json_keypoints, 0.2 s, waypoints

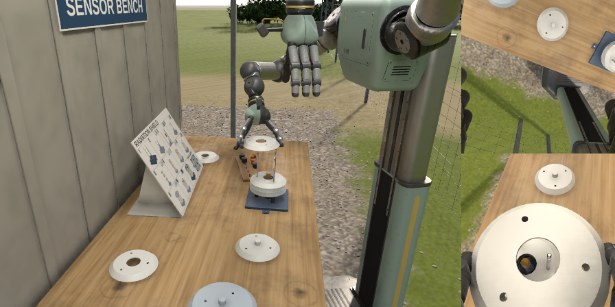R 438 -3 215, 4 72 -70, 100 -4 1, 119, tips 0 -69 146, 23 79 145, 0 68 148, -23 86 142. L 448 353 496, 0 0 -100, 0 -100 0, 126, tips 0 76 145, 23 -74 147, 0 -74 147, -23 -74 147. Base. Camera 720 1159 660, -14 -92 -38, -99 15 0
{"right": {"points": [433.9, -89.0, 299.0, 368.6, 0.1, 215.0, 507.8, -6.0, 215.9], "thumb": [0.0, -69.3, 145.9], "index": [23.0, 79.4, 144.8], "middle": [0.0, 67.7, 147.9], "ring": [-23.0, 85.6, 142.2]}, "left": {"points": [448.3, 353.1, 616.1, 448.1, 279.5, 496.4, 448.2, 425.6, 495.7], "thumb": [0.0, 75.7, 144.9], "index": [23.0, -74.0, 146.6], "middle": [0.0, -74.0, 146.6], "ring": [-23.0, -74.0, 146.6]}, "base": [0.0, 0.0, 0.000]}

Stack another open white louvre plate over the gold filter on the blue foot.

{"right": {"points": [427.0, -84.2, 298.7, 369.0, 4.6, 214.8, 493.6, -0.9, 215.6], "thumb": [0.0, -44.4, 150.8], "index": [23.0, 79.3, 144.9], "middle": [0.0, 27.7, 150.9], "ring": [-23.0, 89.3, 139.7]}, "left": {"points": [448.2, 353.3, 616.1, 448.0, 279.7, 496.4, 448.1, 425.8, 495.7]}, "base": [-0.1, -0.1, 0.000]}
